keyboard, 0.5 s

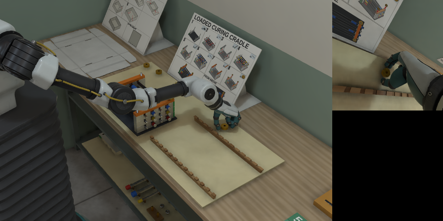R 222 1112 1416, 0 100 0, 94 0 35, 40, tips 15 19 124, 24 75 126, 6 75 125, -10 40 66, -22 39 59. Base. Camera 1138, 0 59 81, 100 0 0

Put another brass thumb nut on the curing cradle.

> x22 thumb 0 9 0 index 0 -9 0 middle 0 -8 0
